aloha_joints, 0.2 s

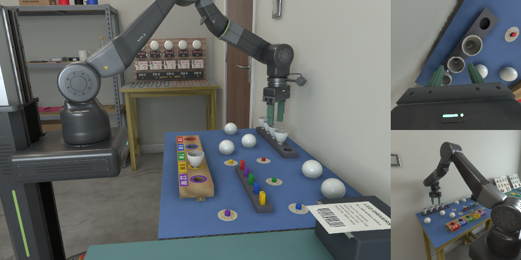R joints -10 58 59 0 62 60, 699 47 886, 0 0 -100, -76 -65 0, 58. Torso joints 472. Base. Camera 316 -899 1148, 10 95 -29, 99 -11 -2
[-0.176, 1.018, 1.034, -0.003, 1.087, 1.043, 0.53, 0.472, 0.000, 0.000, 0.000]

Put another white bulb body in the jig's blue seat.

[-0.175, 1.043, 1.042, -0.003, 1.054, 1.043, 0.53, 0.472, 0.000, 0.000, 0.000]
